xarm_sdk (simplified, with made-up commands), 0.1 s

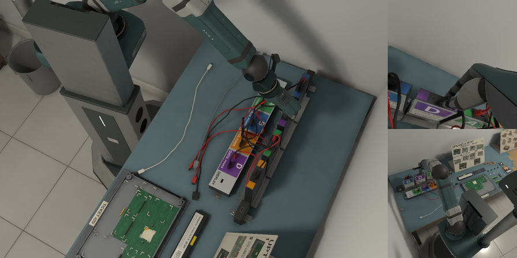R -20 -653 178, 17 -3 -99, -38 -92 -4, 0, tips 12 34 126, 17 51 126, 7 45 66. Base. Camera -722 -698 1431, 39 22 -89, 35 -93 -7
arm.set_servo_cartesian([-20.1, -653.3, 178.4, -177.7, -9.6, -22.7])
arm.set_gripper_position(0)
arm.move_thumb(12.2, 34.2, 126.2)
arm.move_index(16.8, 51.3, 125.5)
arm.move_middle(6.6, 44.6, 66.0)
base.move(0.0, 0.0, 0.0)

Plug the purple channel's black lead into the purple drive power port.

arm.set_servo_cartesian([-20.0, -653.7, 178.1, -177.6, -9.6, -22.7])
arm.move_thumb(15.8, 49.2, 122.1)
arm.move_index(18.3, 42.5, 122.7)
arm.move_middle(6.7, 44.6, 66.2)
